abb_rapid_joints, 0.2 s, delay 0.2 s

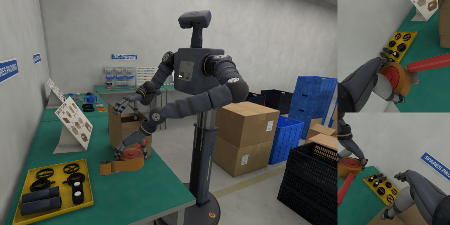R joints 26 17 -52 121 -10 -76 48, 511 3 297, 41 14 -90, 88 19 43, 96, tips 15 -15 121, 21 107 124, 4 109 124, -12 110 121, -28 107 100. L joints 72 52 -97 90 70 -33 11, 587 230 190, 1 2 -100, -82 58 1, 96, tips 15 8 123, 22 -109 122, 4 -108 125, -13 -107 121, -28 -102 104. Torso joints 868. Base. Camera 900 895 625, -57 -77 -30, -81 58 5
T_ROB_R: MoveAbsJ [26.3,17.3,-51.9,121.3,-9.7,-76.1,47.6], vmax, fine, tool0;
T_ROB_R: g_MoveTo 96.0;
T_ROB_R: Set_thumb [15.2,-15.3,121.4];
T_ROB_R: Set_index [20.7,107.1,123.7];
T_ROB_R: Set_middle [3.6,109.3,124.2];
T_ROB_R: Set_ring [-12.4,109.7,120.5];
T_ROB_R: Set_little [-27.8,107.1,100.5];
T_ROB_L: MoveAbsJ [72.4,52.0,-97.2,90.3,70.1,-33.0,10.8], vmax, fine, tool0;
T_ROB_L: g_MoveTo 96.0;
T_ROB_L: Set_thumb [14.6,7.5,123.3];
T_ROB_L: Set_index [22.0,-109.3,121.6];
T_ROB_L: Set_middle [4.1,-108.3,124.9];
T_ROB_L: Set_ring [-12.7,-106.8,121.3];
T_ROB_L: Set_little [-28.3,-101.6,103.8];
Set_torso [868.1];
Set_base [0.0,0.0,0.0];

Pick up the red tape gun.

T_ROB_R: MoveAbsJ [29.5,6.5,-54.5,109.6,-13.3,-76.5,48.2], vmax, fine, tool0;
T_ROB_R: Set_thumb [15.3,-16.1,120.9];
T_ROB_R: Set_index [20.7,108.6,122.5];
T_ROB_R: Set_middle [3.6,109.6,123.7];
T_ROB_R: Set_ring [-12.4,109.2,120.6];
T_ROB_R: Set_little [-28.0,107.3,100.7];
T_ROB_L: MoveAbsJ [77.0,52.9,-89.7,105.5,52.3,-55.5,47.3], vmax, fine, tool0;
T_ROB_L: g_MoveTo 85.1;
T_ROB_L: Set_thumb [11.7,-28.3,123.1];
T_ROB_L: Set_index [20.6,-83.0,127.0];
T_ROB_L: Set_middle [4.7,-88.5,126.1];
T_ROB_L: Set_ring [-10.1,-95.3,123.7];
T_ROB_L: Set_little [-28.1,-102.5,103.8];
